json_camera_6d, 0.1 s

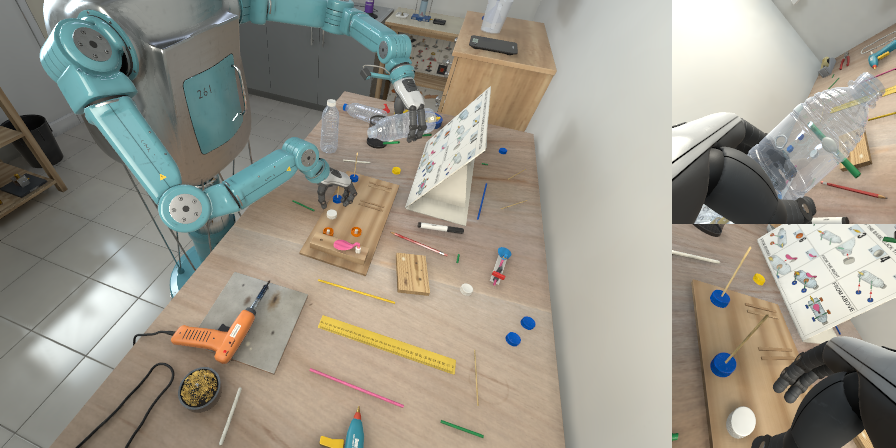R -4 -61 962, -7 69 72, 93 -21 29, 46, tips 15 16 125, 24 77 125, 6 77 125. L 188 -235 888, 4 84 54, -42 -47 77, 24, tips 21 -27 123, 21 -66 125, 4 -65 125. Base. Camera 1471, 7 -69 -72
{"right": {"position": [-0.004, -0.061, 0.962], "rotation": [-0.356, -0.690, 0.630, 0.932, -0.214, 0.292], "gripper": 0.046, "thumb": [0.015, 0.016, 0.125], "index": [0.024, 0.077, 0.125], "middle": [0.006, 0.077, 0.125]}, "left": {"position": [0.188, -0.235, 0.888], "rotation": [-0.907, 0.254, -0.336, -0.420, -0.474, 0.774], "gripper": 0.024, "thumb": [0.021, -0.027, 0.123], "index": [0.021, -0.066, 0.125], "middle": [0.004, -0.065, 0.125]}, "base": [0.000, 0.000, 0.000]}

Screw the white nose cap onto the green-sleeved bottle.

{"right": {"position": [-0.005, -0.059, 0.967], "rotation": [-0.356, -0.691, 0.630, 0.932, -0.214, 0.292], "gripper": 0.046, "thumb": [0.015, 0.017, 0.125], "index": [0.024, 0.078, 0.125], "middle": [0.006, 0.077, 0.125]}, "left": {"position": [0.188, -0.235, 0.888], "rotation": [-0.907, 0.254, -0.335, -0.419, -0.474, 0.774], "gripper": 0.009, "thumb": [0.022, -0.037, 0.121], "index": [0.020, -0.056, 0.123], "middle": [0.004, -0.065, 0.125]}, "base": [0.000, 0.000, 0.000]}
